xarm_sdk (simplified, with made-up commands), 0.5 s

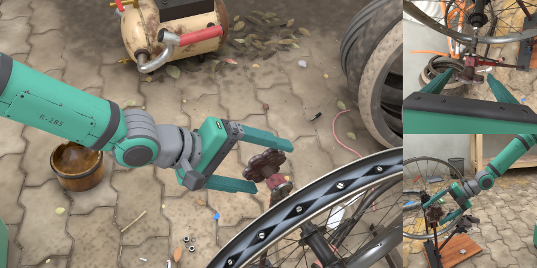R 709 -39 404, 86 0 -52, -51 -8 -85, 107. Camera 479 -500 1075, 14 64 -76, 98 -22 0
arm.set_servo_cartesian([708.6, -39.0, 404.1, -121.2, -4.2, -87.7])
arm.set_gripper_position(711)

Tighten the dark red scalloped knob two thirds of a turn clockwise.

arm.set_servo_cartesian([707.5, -39.0, 402.6, -141.2, -7.6, -84.8])
